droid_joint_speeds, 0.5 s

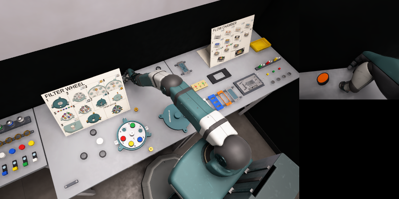R joints 9 92 52 -12 47, 796 -85 870, 38 39 -84, 70 -71 -1, 28, tips 15 17 124, 15 76 125, 6 43 75. Torso joints 870. Base. Camera 178 338 1943, 31 -37 -88, -65 -75 9

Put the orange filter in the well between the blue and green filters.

[-0.04, 0.04, -0.09, 0.05, 0.00, 0.71, 0.000, 0.000, 0.000, 0.000, 0.000, 0.000, 0.000, 0.000, 0.000, 0.000, 0.000, 0.000, 0.000]
